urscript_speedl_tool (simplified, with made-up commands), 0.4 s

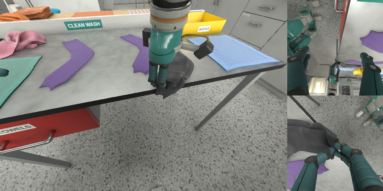R 49 196 222, 6 99 14, -42 15 -89, 0, tips 0 -9 146, 12 4 148, -12 4 147. L -297 131 107, 56 81 15, -26 0 97, 126, tips 0 75 145, 12 -74 147, -12 -74 147. Base. Head -15 50. Camera 1033, 0 77 64, 100 0 0

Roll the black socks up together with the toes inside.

right: speedl(in_tool([0.000, 0.000, 0.000, 0.00, 0.00, 0.00]), a=5)
right: rq_move(190)
right: set_thumb([0.000, -0.055, 0.008])
right: set_index([0.000, 0.060, 0.007])
right: set_middle([0.000, 0.056, 0.005])
left: speedl(in_tool([0.000, 0.000, 0.000, 0.00, 0.00, 0.00]), a=5)
left: rq_move(0)
left: set_thumb([0.000, 0.000, 0.000])
left: set_index([0.000, 0.000, 0.000])
left: set_middle([0.000, 0.000, 0.000])
set_base([0.000, 0.000, 0.000])
set_head([0.00, 0.00])
